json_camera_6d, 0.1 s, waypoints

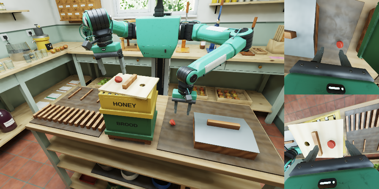R -128 -103 634, 17 83 53, -94 -3 34, 92. L 209 90 745, 3 85 53, -96 -12 25, 52. Camera 587, -4 -85 -52
{"right": {"position": [-0.128, -0.103, 0.634], "rotation": [-0.293, 0.556, -0.778, -0.942, -0.026, 0.336], "gripper": 0.092}, "left": {"position": [0.209, 0.090, 0.745], "rotation": [-0.277, 0.513, -0.812, -0.960, -0.118, 0.253], "gripper": 0.052}}

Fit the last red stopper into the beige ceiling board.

{"right": {"position": [-0.127, -0.102, 0.633], "rotation": [-0.215, 0.524, -0.825, -0.969, -0.005, 0.249], "gripper": 0.092}, "left": {"position": [0.208, 0.090, 0.745], "rotation": [-0.268, 0.513, -0.815, -0.963, -0.112, 0.246], "gripper": 0.052}}
